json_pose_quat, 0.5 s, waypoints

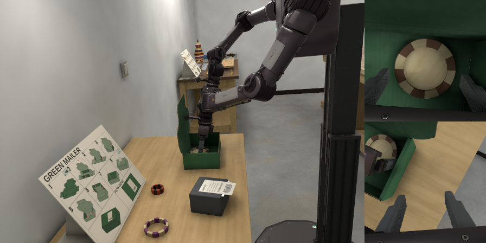R 466 -209 170, 26 18 -95, 54 -84 -1, 55. L 492 -43 36, 20 0 -98, 2 -100 0, 101. Base. Camera 301 1274 639, 19 -92 -33, -98 -16 -11
{"right": {"position": [0.466, -0.209, 0.170], "rotation": [0.049, -0.948, -0.275, -0.153], "gripper": 0.055}, "left": {"position": [0.492, -0.043, 0.036], "rotation": [0.001, 0.995, 0.011, 0.103], "gripper": 0.101}, "base": [0.000, 0.000, 0.000]}

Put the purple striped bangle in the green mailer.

{"right": {"position": [0.466, -0.207, 0.171], "rotation": [0.047, -0.948, -0.272, -0.155]}, "left": {"position": [0.468, 0.004, 0.125], "rotation": [0.000, 0.995, 0.011, 0.103], "gripper": 0.104}, "base": [0.000, 0.000, 0.001]}
